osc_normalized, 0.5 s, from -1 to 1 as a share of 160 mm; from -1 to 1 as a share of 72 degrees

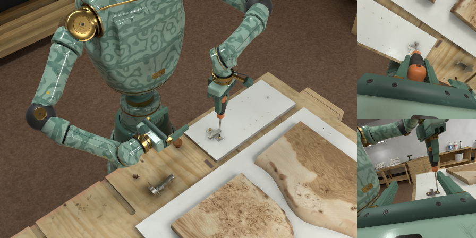R 394 -126 1062, 0 99 10, 100 0 1, 96. L 467 17 1086, 2 0 -100, 27 -96 0, 31. Base. Camera 1263 -820 2274, -52 43 -74, 64 76 -1

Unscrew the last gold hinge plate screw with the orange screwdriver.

[0.000, 0.000, 0.000, 0.000, 0.000, 0.000, -0.74, -0.005, -0.009, -0.001, 0.009, 0.002, -0.760, 0.60, 0.000, 0.000, 0.000]
